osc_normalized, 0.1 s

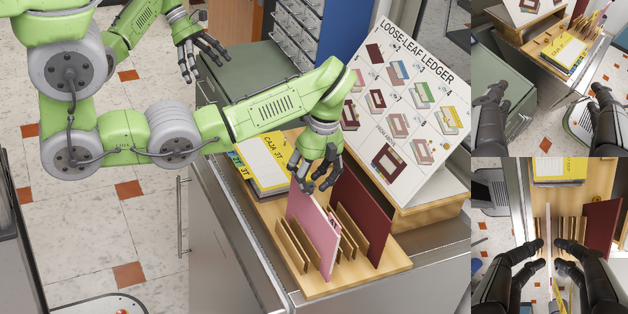R 536 -232 200, 0 0 -100, 100 0 0, 15, tips 19 -16 146, 18 15 146, -18 15 146, -18 -14 146. L 488 300 173, 35 -63 -69, -81 -58 12, 126, tips 18 74 147, 18 -74 147, -18 -74 147, -18 74 147. Base. Camera 27 -980 1015, 31 70 -65, 93 -36 5

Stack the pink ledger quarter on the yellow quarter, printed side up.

[-0.002, 0.000, -0.064, 0.000, 0.000, 0.000, 0.91, 0.000, 0.040, -0.015, 0.000, -0.053, -0.017, 0.000, -0.057, -0.017, 0.000, 0.053, -0.017, 0.000, 0.000, 0.000, 0.000, 0.000, 0.000, -1.00, 0.000, 0.000, 0.000, 0.000, 0.000, 0.000, 0.000, 0.000, 0.000, 0.000, 0.000, 0.000, 0.000, 0.000, 0.000]
